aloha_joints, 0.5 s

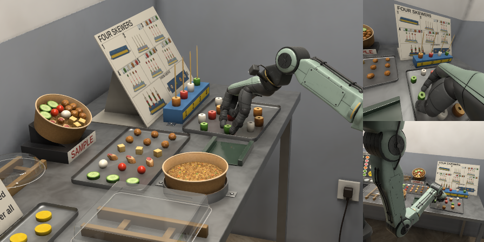R joints -3 1 109 12 -68 22, 600 112 28, 7 42 -90, 98 -18 0, 15, tips 20 32 149, 20 80 150, 8 52 90, -13 48 80. Torso joints 636. Base. Camera -542 1154 672, 73 -56 -38, -62 -79 -2
[-0.054, 0.019, 1.906, 0.209, -1.191, 0.383, 0.13, 0.020, 0.032, 0.149, 0.020, 0.080, 0.150, 0.008, 0.052, 0.090, -0.013, 0.048, 0.080, 0.636, 0.000, 0.000, 0.000]

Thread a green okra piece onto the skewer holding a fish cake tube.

[-0.055, 0.017, 1.904, 0.206, -1.186, 0.383, 0.04, 0.020, 0.038, 0.149, 0.022, 0.072, 0.151, 0.008, 0.052, 0.090, -0.013, 0.048, 0.080, 0.636, 0.000, 0.000, 0.000]
